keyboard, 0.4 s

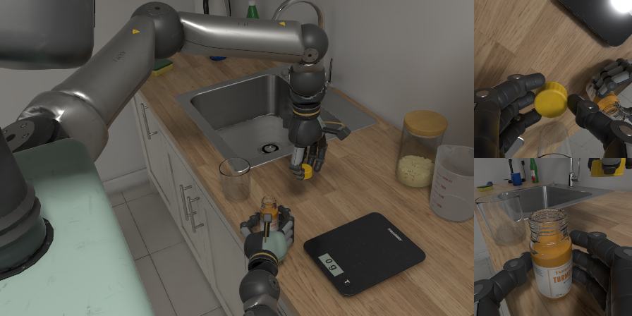R 25 741 772, 13 15 98, 99 0 -13, 36, tips 0 -28 145, 23 26 147, 0 26 147, -23 26 147. L 113 650 840, 0 100 1, -52 1 -85, 33, tips 0 24 144, 23 -17 145, 0 -27 147, -23 -19 146. Camera 790, -4 59 81, 100 7 0

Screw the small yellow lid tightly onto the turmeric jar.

R> x15 index 0 -1 0 middle 0 -1 -1 ring 0 -1 -1 L> a66 r7 s45 e5 x15 thumb 0 6 2 index 0 -3 1 middle 0 -4 1 ring 0 -3 2
